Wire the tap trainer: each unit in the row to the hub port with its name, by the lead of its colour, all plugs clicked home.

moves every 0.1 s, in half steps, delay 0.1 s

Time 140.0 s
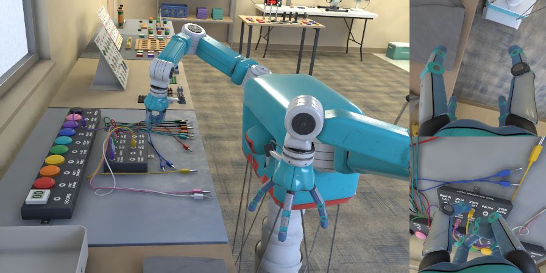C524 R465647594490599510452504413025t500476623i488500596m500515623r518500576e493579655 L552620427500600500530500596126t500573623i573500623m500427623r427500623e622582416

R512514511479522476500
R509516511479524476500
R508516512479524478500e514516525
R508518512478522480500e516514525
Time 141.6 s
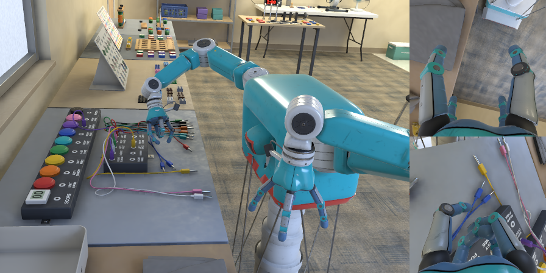C524 R473666599527573437408500460025t500476623i488500596m500515623r518500576e508597677 L552620427500600500530500595126t500573623i573500623m500427623r427500623e622582416

R506514498
R502504499
hold
hold
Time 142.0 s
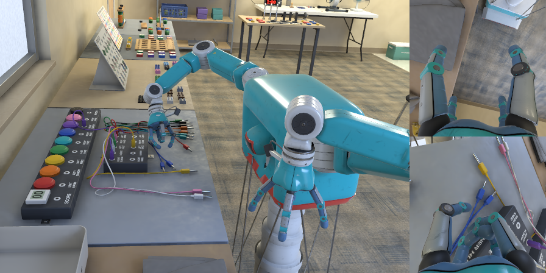C524 R474669599527571435407500463025t500476623i488500596m500515623r518500576e508599678 L552620427500600500530500596126t500573623i573500623m500427623r427500623e622582416

hold
R513506476
R528516453498500501500e485500489
R535520442e479504484
R528518447
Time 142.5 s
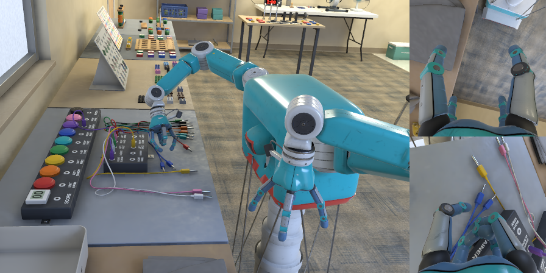C524 R476671594527571434407500462025t500476623i488500596m500515623r518500576e506600677 L552620427500600500530500595126t500573623i573500623m500427623r427500623e622582416

R520520468500502500500
R509520489
R507512502
R509508508
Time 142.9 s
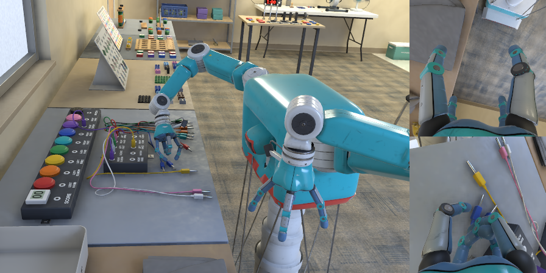C524 R481675587526571434407500463025t500476623i488500596m500515623r518500576e503602674 L552620427500600500530500595126t500573623i573500623m500427623r427500623e622582416

R509508508
R505510503
Rm500499500
R500500500
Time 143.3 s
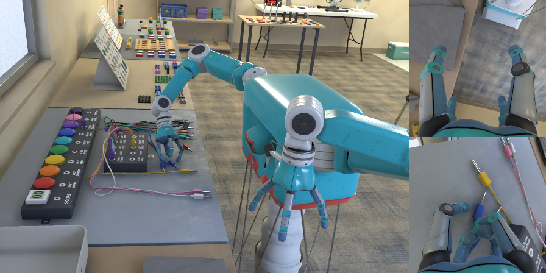C524 R482678588526571434407500463026t500476623i488500596m500515623r518500576e504603675 L552620427500600500530500596126t500573623i573500623m500427623r427500623e622582416

hold
hold
Rt500515501m500485494
Rm500484492
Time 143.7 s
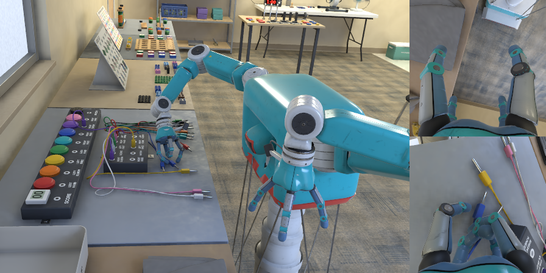C524 R482678588526571434407500463024t500476623i488500596m500514623r518500576e504603675 L552620427500600500530500596126t500573623i573500623m500427623r427500623e622582416

Rt500517498m500484491
Rt500521492m500484489
Rt500528484m500484488
Rt500529483
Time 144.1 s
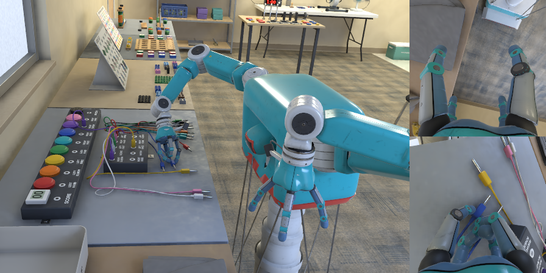C524 R482678588526571434407500463007t500486626i488500596m500507620r518500576e504603675 L552620427500600500530500596126t500573623i573500623m500427623r427500623e622582416

Rt500529483m500483488
Rt500528483
Rt500526485
hold
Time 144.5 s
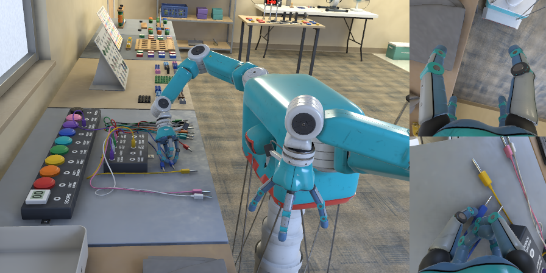C524 R482678588526571434407500463007t500491626i488500596m500512621r518500576e504603675 L552620427500600500530500596126t500573623i573500623m500427623r427500623e622582416

hold
R499464498503498500500
R495432497508496504500
R491428492518494509500
R489440491527490511500
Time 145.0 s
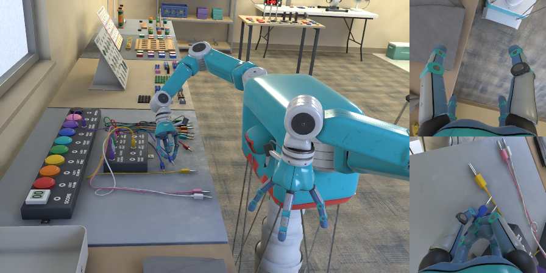C524 R481671588526573436408500462007t500492627i488500596m500513622r518500576e504599675 L552620427500600500530500596126t500573623i573500623m500427623r427500623e622582416

R485452489534488513500
R482458489536488514500e469454458
R481462487534488516500
R480464486531488515500
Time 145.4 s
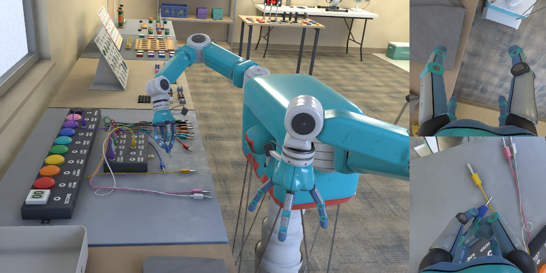C524 R478661586523587457411500454007t500492627i488500596m500513622r518500576e500590669 L552620427500600500530500596126t500573623i573500623m500427623r427500623e622582416

R479468484531488515500
R476470484533486517500
R474472482533488517500
R476472484533488517500
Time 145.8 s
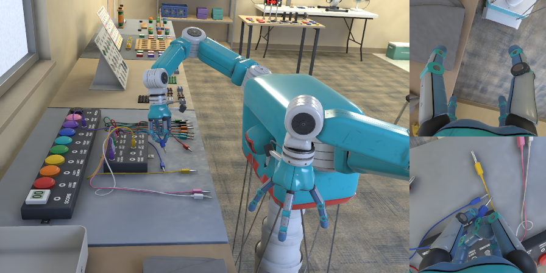C524 R473655583514597480416501446007t500492627i488500596m500513622r518500576e494582658 L552620427500600500530500595126t500573623i573500623m500427623r427500623e622582416

R476472484534488518500
R476474484532488520500
R476474484531488518500e486466434
R477472485530488519500
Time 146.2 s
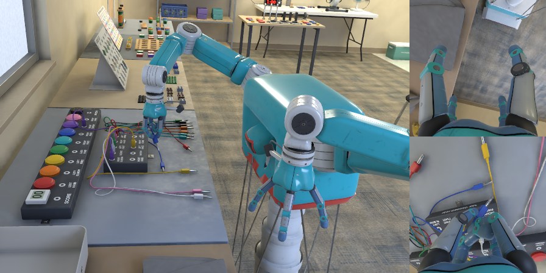C524 R467650580501600505420504439007t500492627i488500596m500513622r518500576e489576644 L552620427500600500530500596126t500573623i573500623m500427623r427500623e622582416

R477472483531488521500
R477474483531488521500
R477476485531490521500
R477476485529490522500
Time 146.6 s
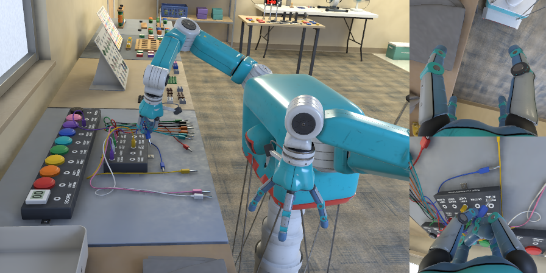C524 R461644577484595527426506434007t500492627i488500596m500513622r518500576e487570630 L552620427500600500530500596126t500573623i573500623m500427623r427500623e622582416

R474478485531488524500
R473482484531488524500
R473498484528490524500
R474518485525490523500
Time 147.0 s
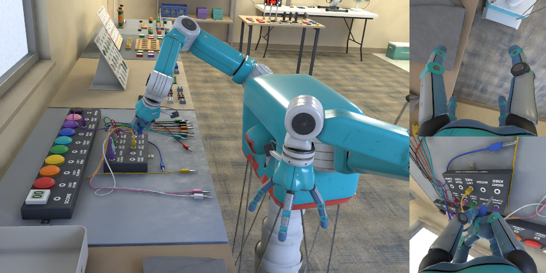C524 R455640575466583544430509429007t500492627i488500596m500513622r518500576e487568617 L552620427500600500530500596126t500573623i573500623m500427623r427500623e622582416

R481550490520492517500
R493570495512496511500e487536456
R505556496504498505500
R513530497
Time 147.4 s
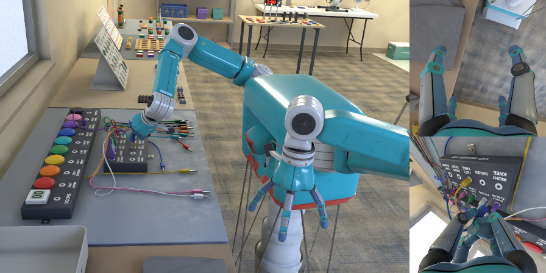C524 R451649573453570553433510427007t500492627i488500596m500513622r518500576e485573605 L552620427500600500530500595126t500573623i573500623m500427623r427500623e622582416

R513512497
R509506498
hold
hold
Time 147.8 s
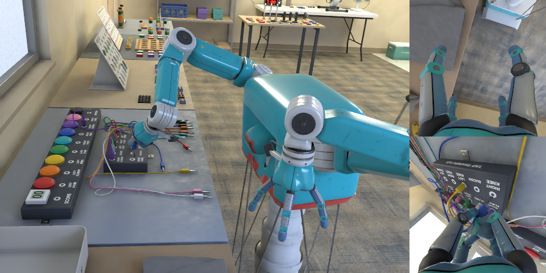C524 R453654572452570553433510427007t500492627i488500596m500513622r518500576e484575603 L552620427500600500530500595126t500573623i573500623m500427623r427500623e622582416

hold
R500504503501500502500
R500510506501500504500
R497512505
R493510504
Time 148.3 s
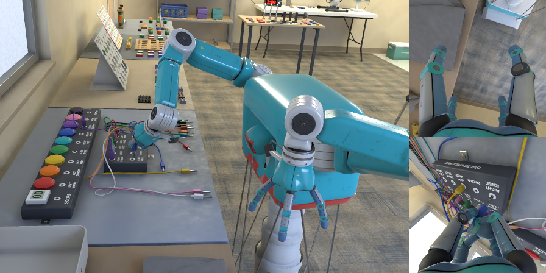C524 R453655572451569553433509427007t500492627i488500596m500513622r518500576e484576603 L552620427500600500530500596126t500573623i573500623m500427623r427500623e622582416

R493508504
R494508502
R498508501
R502510499
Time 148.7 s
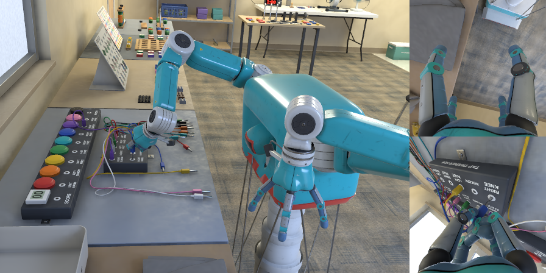C524 R451658573451569553433509427007t500492627i488500596m500513622r518500576e483578603 L552620427500600500530500596126t500573623i573500623m500427623r427500623e622582416

R503508500
R503504500
R503502500
hold
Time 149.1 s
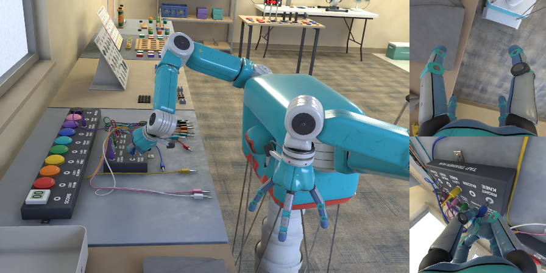C524 R451660573451569553433509427007t500492627i488500596m500513622r518500576e483579603 L552620427500600500530500596126t500573623i573500623m500427623r427500623e622582416

hold
R503506500
R504510499
R500514500
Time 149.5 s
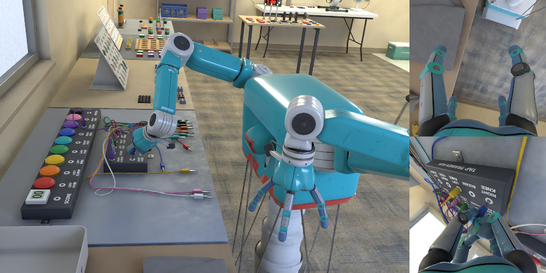C524 R451660573451569553433509427007t500492627i488500596m500513622r518500576e483579602 L552620427500600500530500596126t500573623i573500623m500427623r427500623e622582416

R494518502
R493522504
R498516501
R507518499
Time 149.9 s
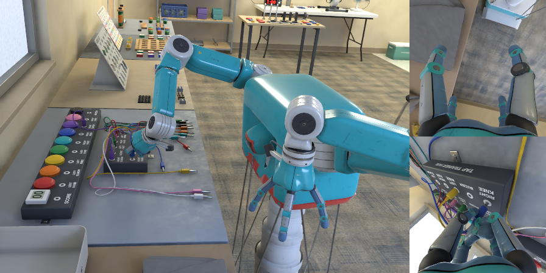C524 R450662573451568554433509427007t500492627i488500596m500512621r518500576e482581602 L552620427500600500530500595126t500573623i573500623m500427623r427500623e622582416

R512522498
R509526498
R507528499
R504528499
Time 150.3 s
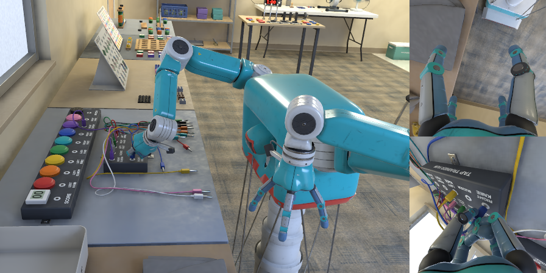C524 R451664573450568554432508427007t500492627i488500596m500513621r518500576e482582601 L552620427500600500530500596126t500573623i573500623m500427623r427500623e622582416

R502524499
R502522499
R502520499
R503512500
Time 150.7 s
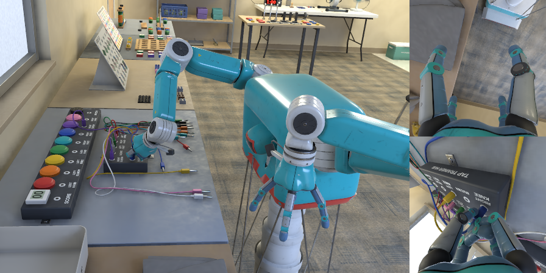C524 R451665573450568554432508427007t500492627i488500596m500512621r518500576e482584601 L553620427500600500530500596126t500573623i573500623m500427623r427500623e622582416

R503506500
R503506500
R504506499
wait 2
Rt500482505m500506500
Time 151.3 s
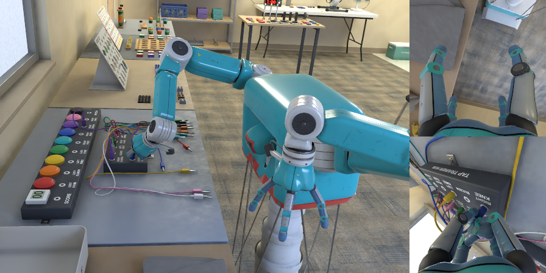C524 R451665573450568554433509427007t500492627i488500596m500512621r518500576e482583601 L552620427500600500530500596126t500573623i573500623m500427623r427500623e622582416

Rt500480503m500508500
R503506500t500484501m500511501
Rt500483500m500507502
Rt500484499m500499502
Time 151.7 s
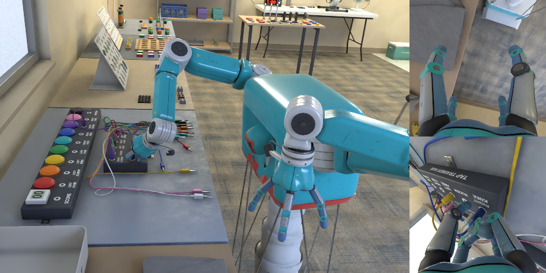C524 R451666573451569553433509426032t500475629i488500596m500520622r518500576e482584601 L552620427500600500530500596126t500573623i573500623m500427623r427500623e622582416

Rt500492499m500495501
Rt500499498m500494500
Rt500505498
Rt500506498m500497500
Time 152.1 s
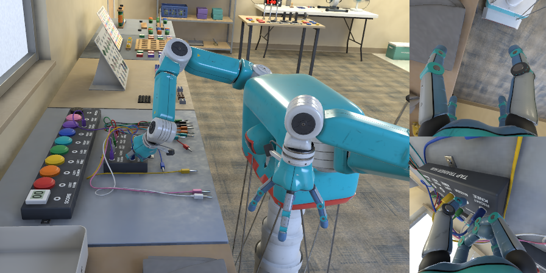C524 R451666573451569553433509426038t500465628i488500596m500517623r518500576e482584601 L552620427500600500530500595126t500573623i573500623m500427623r427500623e622582416

Rt500507497
Rt500507496
hold
R505494496
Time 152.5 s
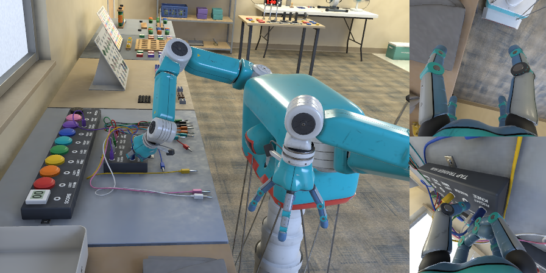C524 R451666573451569553433509426028t500474624i488500596m500515623r518500576e482584601 L552620427500600500530500595126t500573623i573500623m500427623r427500623e622582416

R516472476
R528446453e517468470
R534426445496498495500e521456475
R535416452491494492500t500501500e520448499
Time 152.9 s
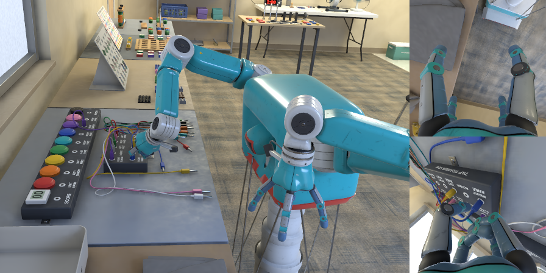C524 R455659566451569553433509426026t500475623i488500596m500515623r518500576e483581598 L552620427500600500530500596126t500573623i573500623m500427623r427500623e622582416

R529424481484488485500e514448538
R522440510479486478500
R514468538478484477500
R508490553479484476500
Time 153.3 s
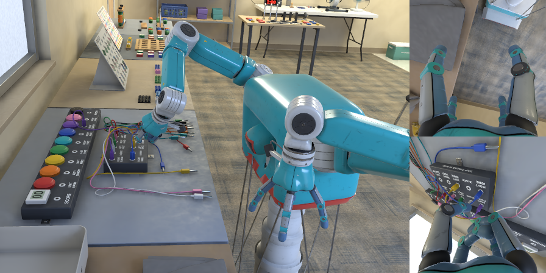C524 R461645564457581540441508420025t500476623i488500596m500515623r518500576e486570605 L552620427500600500530500595126t500573623i573500623m500427623r427500623e622582416

R505504561480484473500
R502510561480484473500
R501512562480484473500
R501512562482486473500
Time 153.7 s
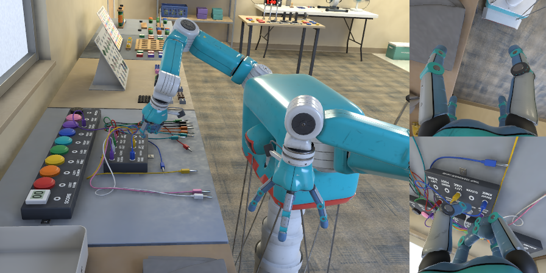C524 R462647576470593522452506412025t500476623i488500596m500515623r518500576e487571629 L552620427500600500530500595126t500573623i573500623m500427623r427500623e622582416

R502512561484486472500
R501512560485484470500
R501512560485484470500e526518565
R499512561484484469500
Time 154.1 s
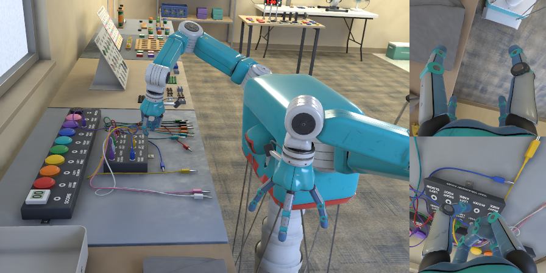C524 R462650588490599508463504407025t500476623i488500596m500515623r518500576e491576648 L552620427500600500530500596126t500573623i573500623m500427623r427500623e622582416

R501512560486484468500
R501512560488484468500
R501514560490484469500
R501514560490486469500
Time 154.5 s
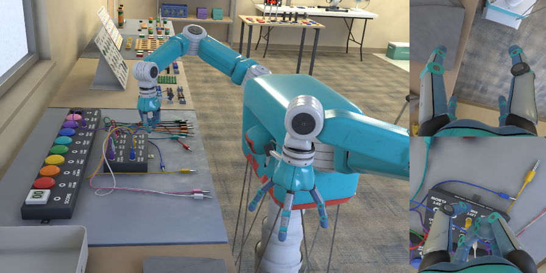C524 R462653601513599499475502403025t500476623i488500596m500515623r518500576e495581659 L552620427500600500530500596126t500573623i573500623m500427623r427500623e622582416

R501514560490486467500
R502514558493484467500
R501514557493484467500
R501514557493484467500
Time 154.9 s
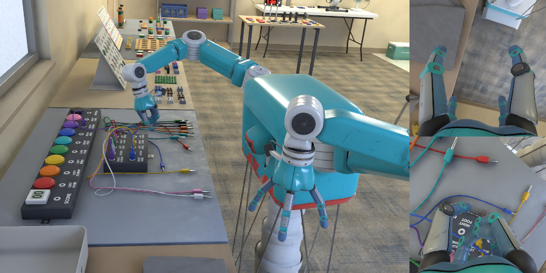C524 R463656613537593495486501401025t500476623i488500596m500515623r518500576e496587662 L552620427500600500530500595126t500573623i573500623m500427623r427500623e622582416

R501516557496484467500e484524487
R502516558497486466500e479526481
R503520563498486467500e480532483
R507528567500486469500e484540487
